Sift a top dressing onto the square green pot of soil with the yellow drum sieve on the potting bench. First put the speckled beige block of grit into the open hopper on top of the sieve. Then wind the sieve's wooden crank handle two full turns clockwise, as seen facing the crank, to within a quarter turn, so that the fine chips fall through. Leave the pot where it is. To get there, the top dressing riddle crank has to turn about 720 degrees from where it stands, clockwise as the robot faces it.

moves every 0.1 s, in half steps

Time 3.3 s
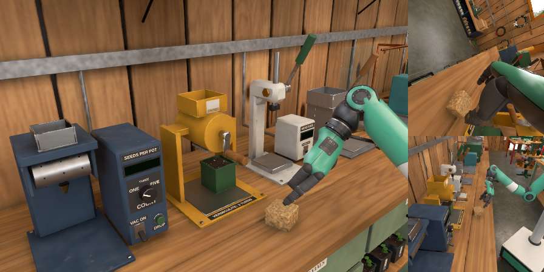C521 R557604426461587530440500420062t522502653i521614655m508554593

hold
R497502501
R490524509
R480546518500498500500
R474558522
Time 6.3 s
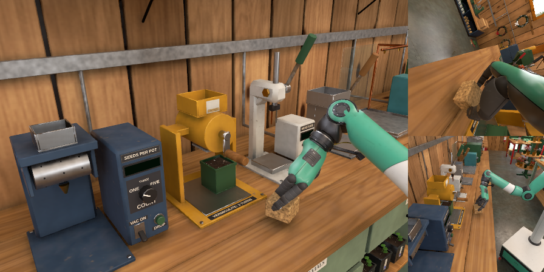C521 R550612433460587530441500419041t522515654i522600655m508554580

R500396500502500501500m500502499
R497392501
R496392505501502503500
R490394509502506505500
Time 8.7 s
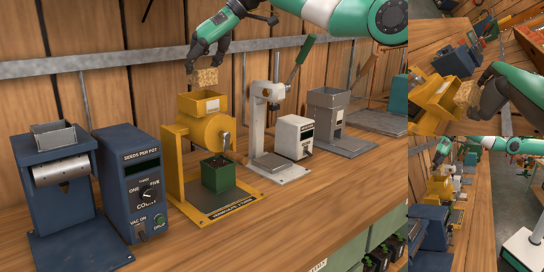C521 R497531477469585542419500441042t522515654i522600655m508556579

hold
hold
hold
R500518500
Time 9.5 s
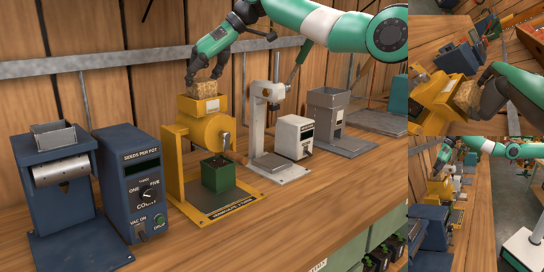C521 R497542478469585543419500441042t522515654i522600655m508556579

R498536499
R500528500
R500522500
hold
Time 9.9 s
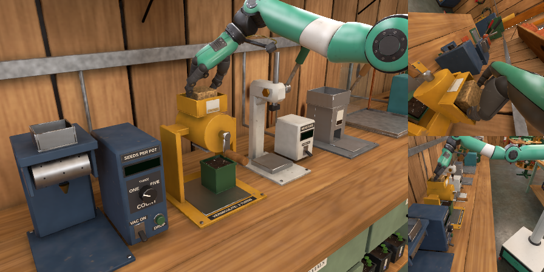C521 R496547477469585543419500441042t522515654i522600655m508556579

hold
hold
R500500500
hold
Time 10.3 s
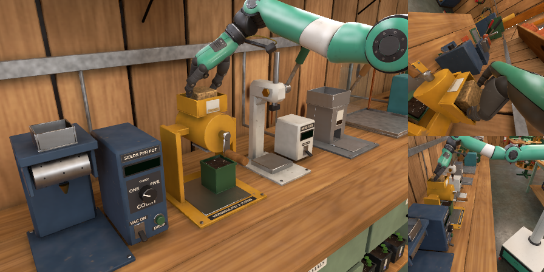C521 R496548478469585543419500441042t522515654i522600655m508556579

Rt502514499i501486499
Rt500505500i500495500
Rt500499500i500501500
Rt499498500i500501500
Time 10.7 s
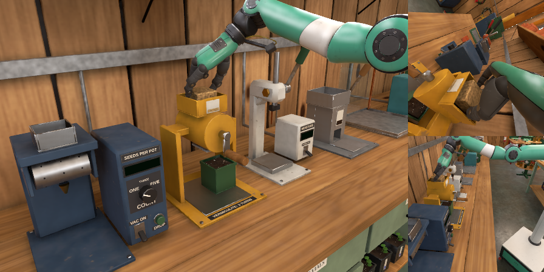C521 R496548477469585543419500441044t522514654i522602655m508556579

Ri500501500
Rt499497500i500502500
Rt500494500i501504500
hold
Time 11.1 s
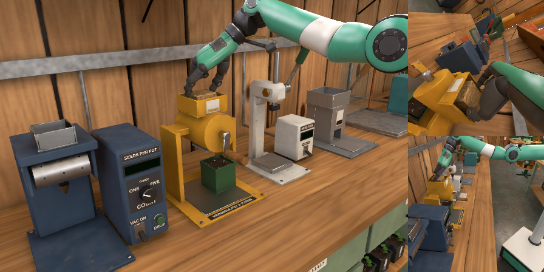C521 R496547477469585543419500441045t522514654i522603655m508556579

Rt500493500i500504500
Rt500492500i500504500
Ri500505500
Rt500491499
Rt500490499i499506499
Rt500489499
R502500501i500507499
R502496501t501489499i500507500
R502492501t501488499i500505500
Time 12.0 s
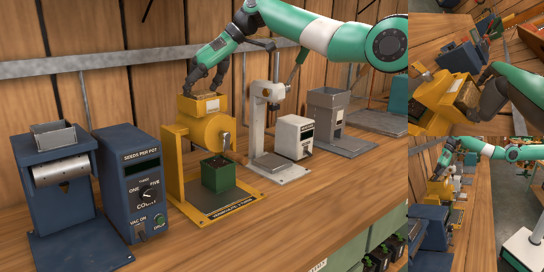C521 R496547477469585543419500441054t522508653i522609654m508556579

R501482503t501496500i500498501m500499503
R498472499t500505501i500496501m500499507
R500464500t499508501m500498509
R500464500m500500509
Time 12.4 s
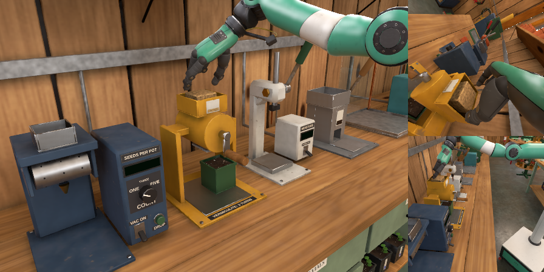C521 R496541478469585543419500441053t522507653i522606655m508554586

R500476500m500500506
Rm500501504
hold
hold
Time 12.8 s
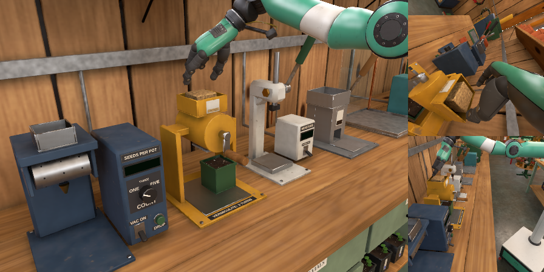C521 R496539478469585543419500441050t521509653i522606655m508555592

hold
Rt500498500i501504500m500500505
Rt500491501i504511501m499501525
Rt500483500i508517500m498527550
Rt500480498i508514499m500567553
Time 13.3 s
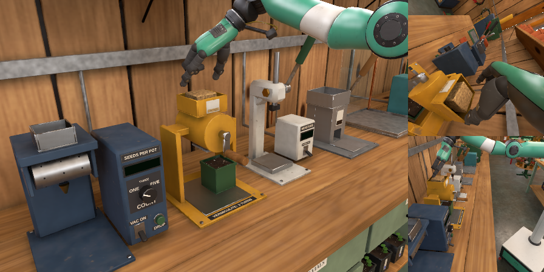C521 R496539478469585543419500441076t521497654i528620656m507567633

Ri508512498m502564535
Rt500493498m502543510
Rm501521500
hold
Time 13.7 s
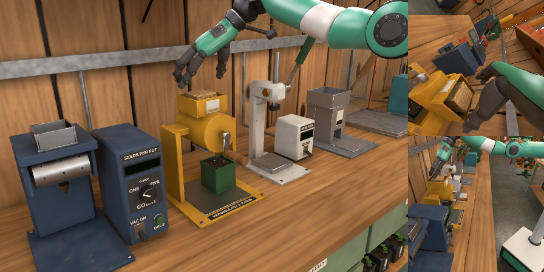C521 R496539478469585543419500441119t521487652i534630654m509627654

hold
hold
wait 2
R515498482495502502500t500511502i500495501m500494500
R530496467490504505500t500517502i500489501m500488500
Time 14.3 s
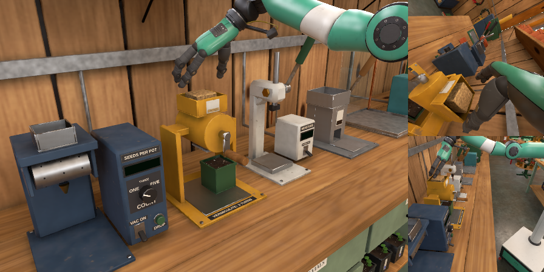C521 R497538476469585542419499442119t521489652i534628654m509629654

R541500454484506507500t500516501i500488500m500487500
R553498441480506507500t500511500i500489500m500487500
R563498432477506508500t500510500i500489500m500488501
R567496427476506508500t500513500i500488500m500488500
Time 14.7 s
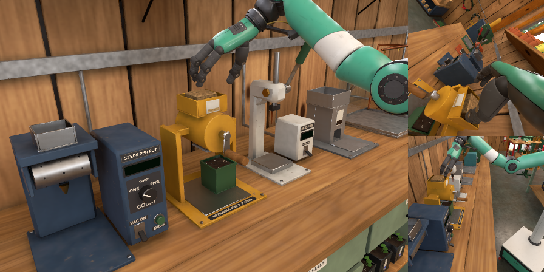C521 R509537463465588532416486447085t521507653i534612655m509612654

R567500427473506509500t500513500i500489500m500488500
R567504427471506508500t500510500i500489500m500488500
R564518433471508508500t500508500i500488500m500488500
R555542440470508510500t500499500i500499500m500499500
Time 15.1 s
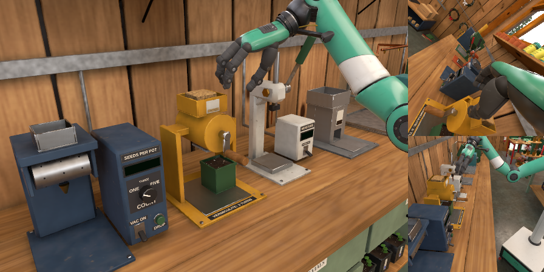C521 R523539447460590518415471456056t521521654i534597655m509597655

R542568458470506510500t501509499i500495500m500496499
R524588481476504508500t500501500i500496500m500497500
R508600501481504505500t500499500i500498500m500499500
R498602512485504505500t500509499i500494499m500494499
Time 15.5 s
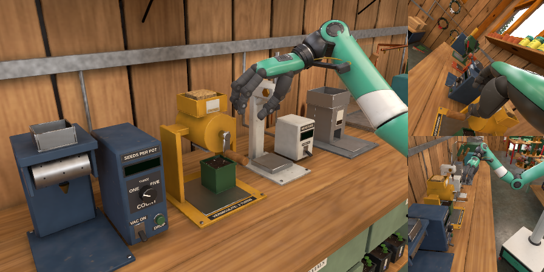C521 R529557441455589504416458466049t522523653i534593655m509593654

R491598514487504506500t500501500i500499500m500499500
R484596513490504505500t500505499i500496499m500497499
R479592509493502502500t500496500i500501500m500501501
R471584504497502501500
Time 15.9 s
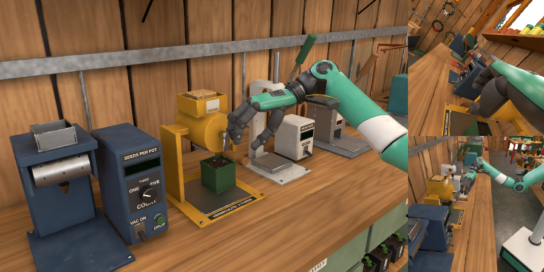C521 R525578444452588497416453472043t522527653i534590654m509591654

R468570500t500503501i500497501m500496501
R469558497t500504500i500496500
R473548498i500495500m500495500
R475546499t500505500i500494500m501495500
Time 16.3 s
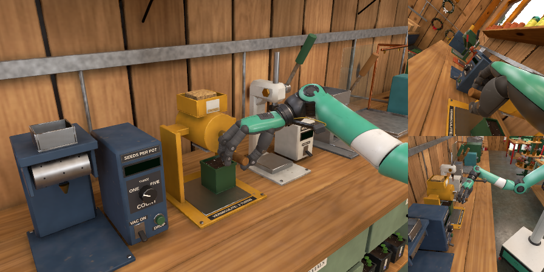C521 R519592444452588497416453472037t522529653i534587655m509587655

R475546499t500503500m501495500
R475544497500500500500t500503500i500495500m500495500
R479532498t499504500i500494500m500494500
R489516500i500494500m500494500
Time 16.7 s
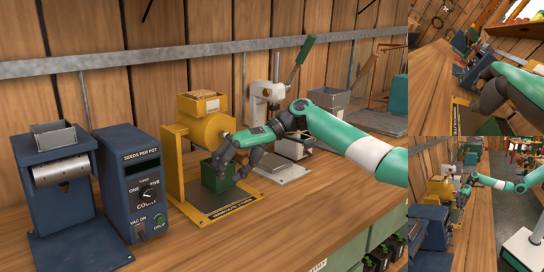C521 R513601443452588497416453472027t522533653i534580655m509581655

Rt500504500i500494500m500494500
Rt500504500i500494500m500494500
Rt500504500i500494500m500494500
Rt500504500i500494500m500494500
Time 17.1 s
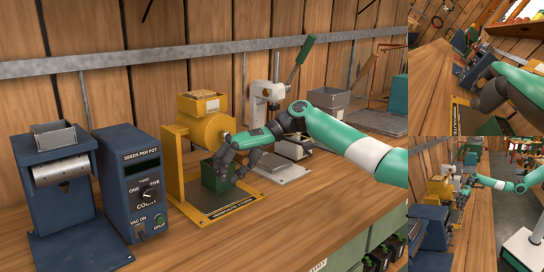C521 R513602443452588497416453472014t521538653i534573655m509573655

Rt500504500i500494500m500494500
Rt500504500i500494499m500494499
Rt500505500i500495499m500495499
Rt500505500i500497500m500497500
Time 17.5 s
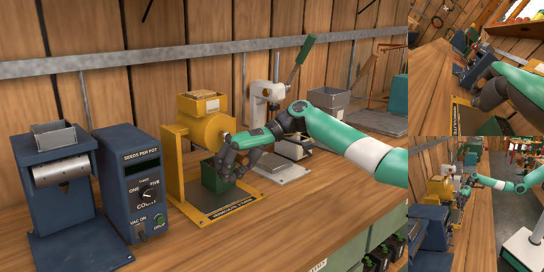C521 R513602443452588497416453472002t522543653i534566654m509566654

Rt500505500
R494500493t500505500
R479504483t500505500
R464502476t500502499i500499499m500499499
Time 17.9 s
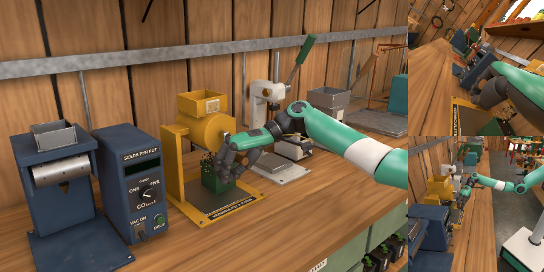C521 R511602442452588497416453472000t521548653i534564655m509565655

R455490468t500505498i499496499m499496498
R459466472
R476440484t501506498
R494422498t501502500i500499500m500499500
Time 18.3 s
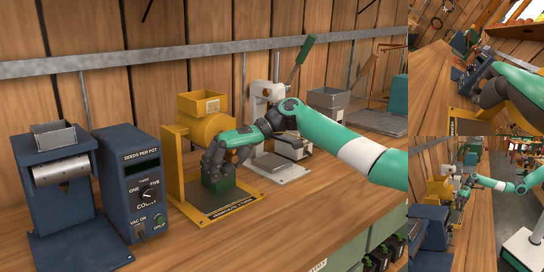C521 R504596437451587497417452472000t521549653i533562655m508562654

R504418501
R510418508
R518418513t501507498i499498499m500498499
R528426522t501510497i499497499m500497499
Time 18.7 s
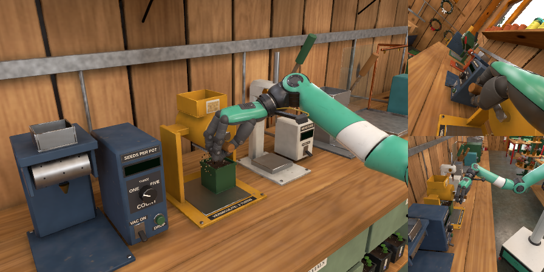C521 R506580438451587497416452472000t521546654i534563655m509562654

R544440532t501511496i498495497
R558464544i498490496m499495498
R568496552t501510497i497489496m499492496
R563532548t501508497
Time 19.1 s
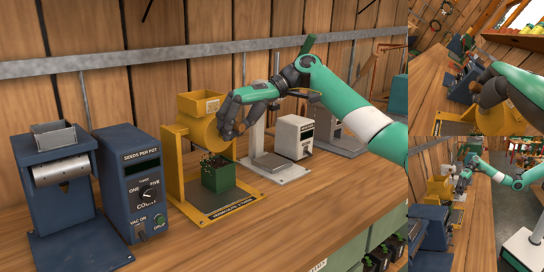C521 R516572446452588498416453472000t522553651i534565655m509563655

R542556531t501508497i498492497m499494496
R526572516t501509497i498492497m499494496
R515582510t501510497i498492497m499493497
R507580505t501511496i497492497m500493497
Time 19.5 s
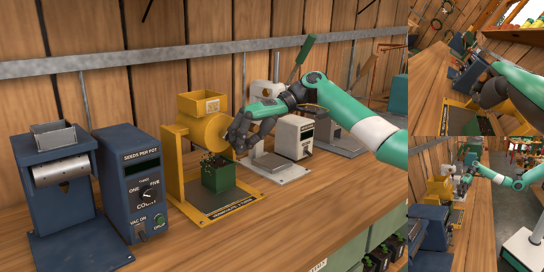C521 R523586450452588497416453472000t522553651i534563655m509563654

R495578496t501512496i498491497
R480576484t502513495i498492496m499493495
R468570477t501508497i499495497m499496497
R458558469t500501500i499498499m499498499
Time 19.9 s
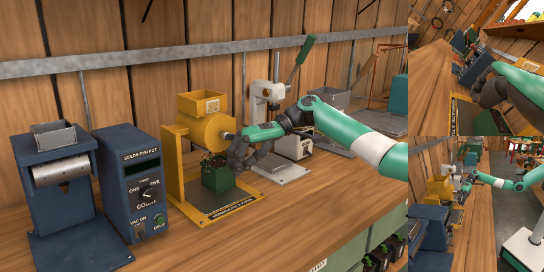C521 R520601448451587496417452473000t522553651i534563654m509563654

R444544457t500497500i500498500m499499500
R438518455
R437488457
R450462464
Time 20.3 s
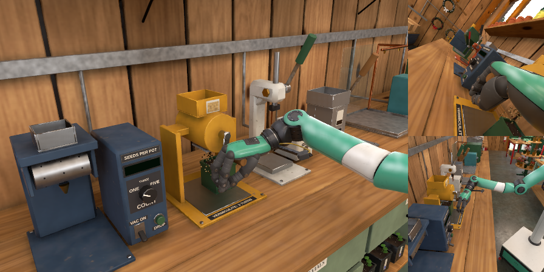C521 R508607440451587496417452472000t521550652i534562655m508562654

R468436477i499499500
R486420491t501502501m501499500
R496414499
R503416503
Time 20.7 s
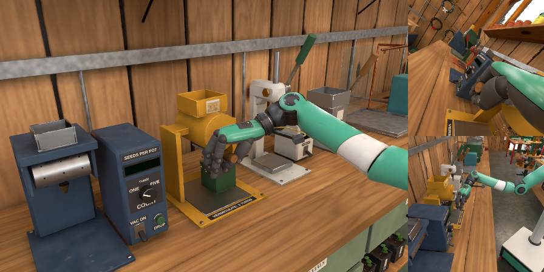C521 R504592437451587496417452472000t522548653i534562655m509562654

R508416507i499498499m500499499
R518418513
R528424522t501510496i499496498m500497498
R544438532t501511496
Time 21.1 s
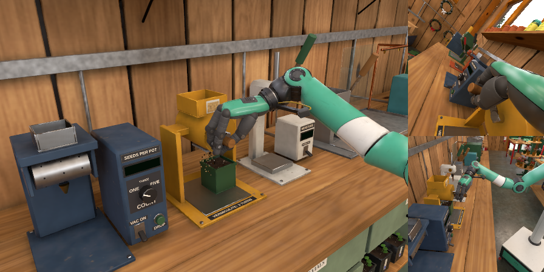C521 R508576439451587497416453472000t522548653i534566656m509563654

R558462544i497490496m499494497
R565494548t500510497i497489496
R562532545t500509498
R544558532t501509497i498491497
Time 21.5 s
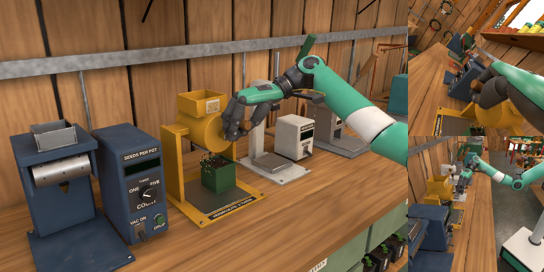C521 R519574448452588497416453472000t522553652i534564655m509563654

R529572520t501510497m499493497
R515580510t501511496i497491497m499493496
R503578503t501512496m499492496
R493576495t501513495
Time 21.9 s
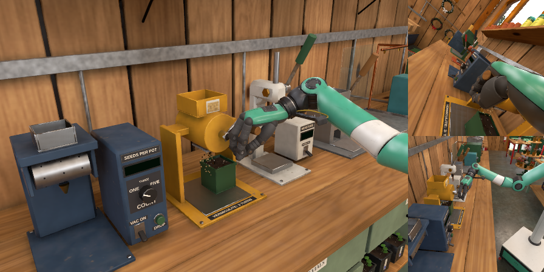C521 R523590450452588497416453472000t522553652i534563655m509562654

R482576485i498493496m499494496
R471568476t501511496i498494497m500495497
R456558468t501505498i499495498m500496498
R448544463t500498500i500498500m500499500
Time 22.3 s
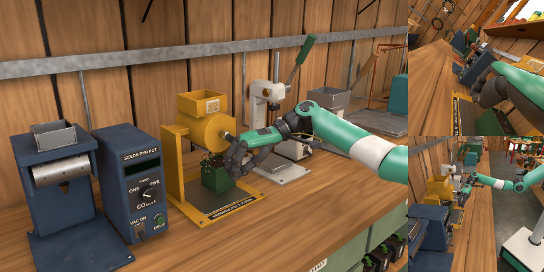C521 R517605447451587495417451472000t522553652i534563654m509563654

R452524464
R465508474t500499500
R482502487
R491502495
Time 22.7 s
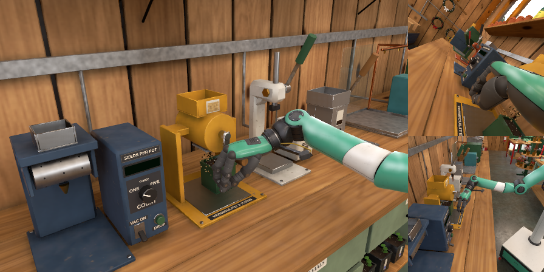C521 R511608441451587496417452472000t522550652i534562655m509562655

Rt500501500
hold
hold
R503492499t500498500i500501500m500502500
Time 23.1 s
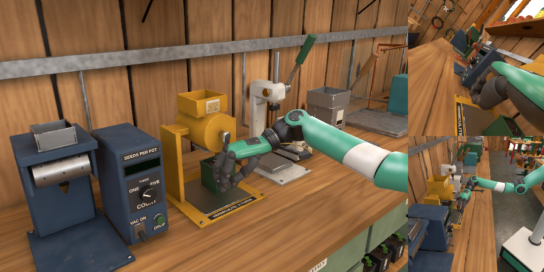C521 R510608441451587496417452472000t522550652i534562655m509562655

R510484502t499483502i502515502m500512501
R514478503t500469502i503535502m501534502
R516478502t500461501i501545501m500537501
R515488495i499526499m500525499
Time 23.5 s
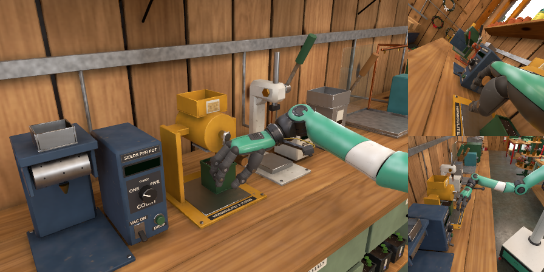C521 R513604442452587497416453472050t521522654i537594657m509592657

R514496486t500485499i497514497m500517498
R516500474
R524500464
R532500456
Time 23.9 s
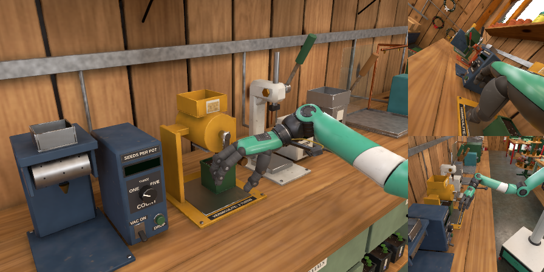C521 R517603437452588497416453473080t521507653i534608654m509608655

R536498452
R537496448
R535490449
R534482451
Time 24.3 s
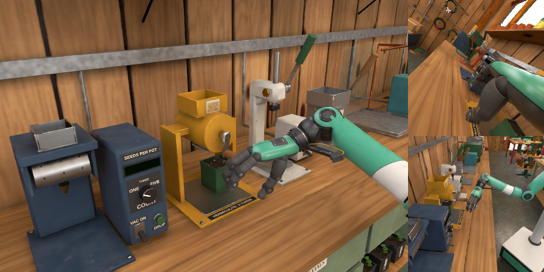C521 R526602425452588498416453473081t521507653i534608654m509609655

R532474455
R528472459
R523474468
R513486482
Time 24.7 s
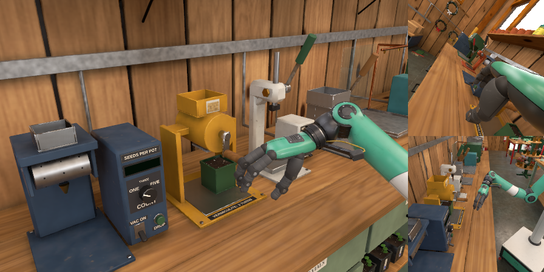C521 R532596416452588498416453473081t521507653i534608654m509609655

hold
R500500500
hold
hold
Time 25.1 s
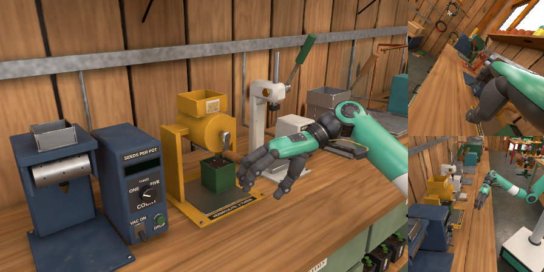C521 R533596416452588497416453472081t521507653i534608654m509609655

hold
hold
hold
hold
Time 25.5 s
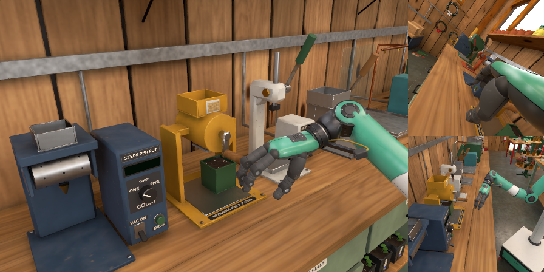C521 R533596416452588497416453472081t521507653i534608654m509609655

done
